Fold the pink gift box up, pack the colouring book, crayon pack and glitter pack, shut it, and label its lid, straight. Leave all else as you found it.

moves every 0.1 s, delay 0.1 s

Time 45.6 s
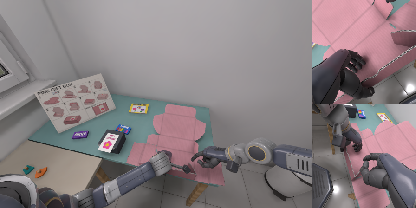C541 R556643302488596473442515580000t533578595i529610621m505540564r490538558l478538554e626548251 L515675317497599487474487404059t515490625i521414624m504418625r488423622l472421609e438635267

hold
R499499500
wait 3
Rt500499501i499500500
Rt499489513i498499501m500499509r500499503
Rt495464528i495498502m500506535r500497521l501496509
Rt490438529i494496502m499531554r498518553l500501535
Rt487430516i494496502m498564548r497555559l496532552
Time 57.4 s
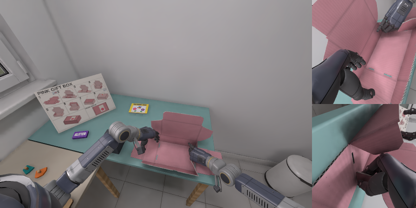C541 R560675339517560578402503520000t516538623i522550625m503549624r488549620l472587610e616607240 L496652335506600500425505435066t515494624i521412626m504413625r488413622l473411609e415625270

R502496503487500504500 L534501469492472507500
R501496503484501504500 L533502469492472507500
R501496504483501504500 L531504470493474507500
R501496505484501503500 L524512476494480506500
R501495506485501502500e465439562 L516520484496487504500
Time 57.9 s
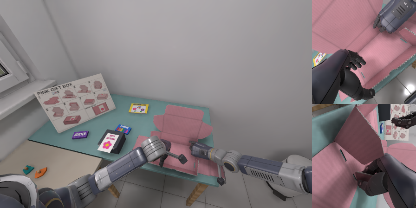C541 R560674340512579561402500519000t516538623i522550625m504549624r488549620l472587610e619580265 L513654318496599487465486407066t515494624i521412626m504413625r488413622l473411609e435631277

R501496505489501502500e474464536 L509518490498492502500
Re487486515
hold
L501500499
R500500500499500499500
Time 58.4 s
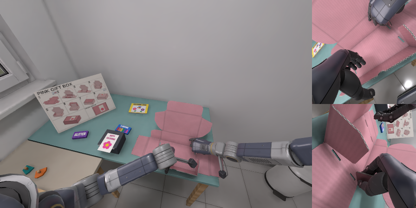C541 R561672341511585551402500520000t516538623i522550625m503549624r488549621l472587610e610563280 L517659314495598483475483405066t515494624i521412626m504413625r488413622l473411609e441631278

L499501500
L498510500500502499500
L498520500500503499500
L499522502500503499500
L499520505500503500500e496500496
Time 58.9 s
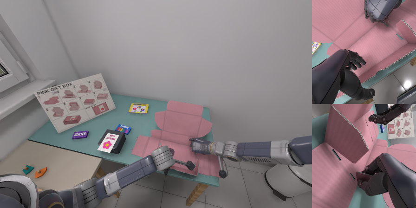C541 R561672341511586550402501519000t516538623i522550625m503549624r488549621l472587610e610562281 L516665314495598483472483406066t515494624i521412626m504413625r488413622l473411609e440632274

L501516508500502500500
L502511512
L503506514
L504503515500501500500
L504502516
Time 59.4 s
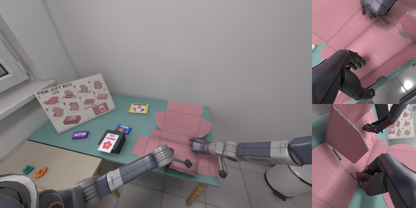C541 R561672341511586550402501519000t516538623i522550625m504549624r488549621l472587610e610563281 L518672320495598483470482406067t515495624i521412626m504413625r488413622l473411609e439632276

L504504516
L503509511
L501513504
L499510499t501498501
L498508497
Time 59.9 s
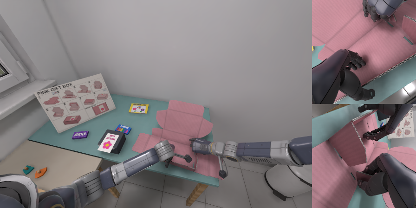C541 R561673341511586550402501520000t517538623i522550625m504549624r488549620l472587610e610563281 L520675327495599484469484406066t515495624i520415626m504414625r488413622l473411609e441630280

Lt501497500
Li501497500m500499500
R499501500500501500500
R498503497504503499500 L498507498495501502500t500499500m500498500
R496506494508505498500 L498507499493503503500i501496500
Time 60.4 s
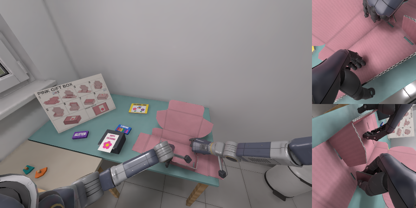C541 R561673342512585551402501521000t517538623i522550625m504549624r488548620l472587610e610563281 L520675327496599485469485406063t516492624i521414625m504414625r488413622l473411609e441631279

R497505493510506498500t504530485i497480490r500497499l501501500 L498507499492504504500i501496500m500498501
R500503494511506497500e504587421 L498507498492504504500t499500500i501495500m500497501
R501505494515505495500 L498508497494503503500i501494500
R500508494520504494500r501495498l500501500 Lt499500500
R500506496516503495500 Lt499500500i501493500m500496501
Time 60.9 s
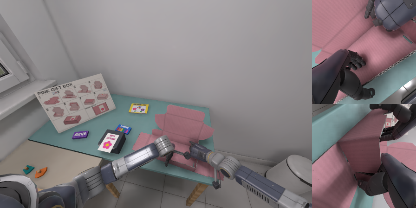C541 R561675339522569569405501530000t516538623i521550625m503550624r487550621l472587610e617604244 L519674328493597479464478409064t515493624i521415625m504414625r488413622l473411609e441628284

R501503498507501497500
Rr501493496 Lt500501500
Li501493500m500496501
Li501492500
Lm500495501
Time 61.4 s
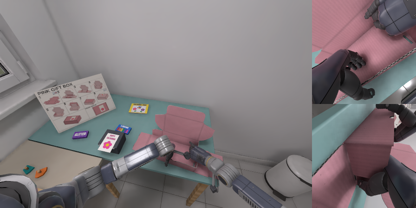C541 R561675339525563574405501531000t516538623i521550625m503550624r487549621l472589609e611614233 L519674328493597479464477409064t515493624i521415625m504414625r488413622l473411609e442628284

R502504498 L498508497i501491500
R503504496503501499500 L498505497496501502500m500494502
R503505495 L498503496i500490501
R504505496503497499500 L500503493497497502500m499495501
R504505498503494499500 L503504490498494501500i500492500e504500501
R505506500503493499500 L504505489498492501500
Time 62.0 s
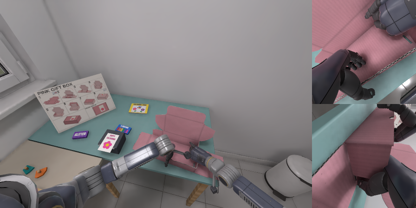C541 R561675338524563574405500530000t516538623i521550625m503550624r487549621l472589609e612613233 L519674327492597477465476410068t515494624i521411626m504410626r488413622l473411609e442628284

R506507501503493498500 L504505489498493501500i501496499m500500501
R506510501502495494500 L503505491m500502501
R505513501502498492500t503530485r501498499 L502505494i501501499m501503500
R505514501 Li500505500m501505501
R506513501 Li500506500m502505500
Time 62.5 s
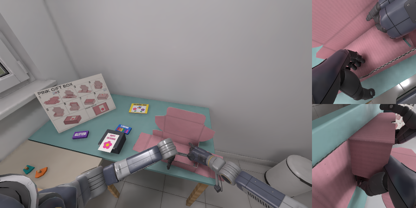C541 R561675339521563575403505523000t517539623i521551626m504549624r488547620l472589609e617606241 L521674324494597477474476406072t515494624i521406625m503408625r488413622l473411609e444629284

R506513501504499497500 Li500506500m501505500
Lm501505500
hold
L498502497
L493498496498501501500i500503501m500499500
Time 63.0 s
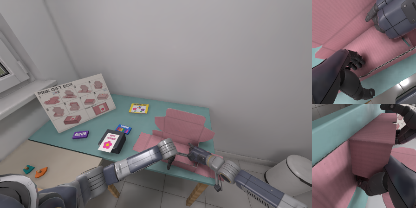C541 R561675339521564574403507522000t517539623i521551626m504549623r488547620l472589609e617605242 L521674324494597477473476407067t515494624i521411625m504414625r488413622l473411609e444629285

L488495495499503501500i499503501
L483495496500505500500
R506512501 L480498497500505500500i500499500
R506510500505502498500 L479500497500506500500i500499500
R505508499505504498500 L481501497500506500500e486504483
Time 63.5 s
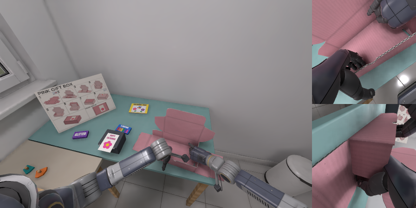C541 R561675339521564574403507522000t517539623i521551626m504549623r488547620l472589609e617605242 L514672322493597476468475409066t515494624i521414626m504413625r488413622l473411609e439631278

R505506498505505498500 L487504495e490504485
R505504498505504499500 L494506492
R507504498504500499500 L502503490501498500500
R508504498504497499500 L507501489500496500500
R510505498504496498500 L509501488500495501500i501501500
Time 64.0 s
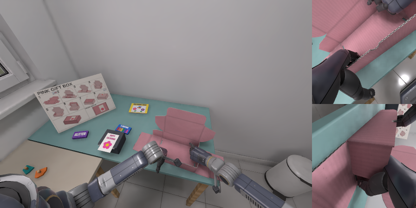C541 R561675338524563573404506527000t517539623i521551626m503550624r488548621l472589609e614610236 L508674319492597478464476410067t515494624i520412626m504412625r488413622l473411609e435633270

R510505499503495498500 L509501488500495501500
R511505499503495499500 L509501488499496500500
R511505500503495499500 L509501489499496500500
R511505500503495499500 L509501488500495500500m499500500
R511505500503495499500 L509501488500495500500i501502500
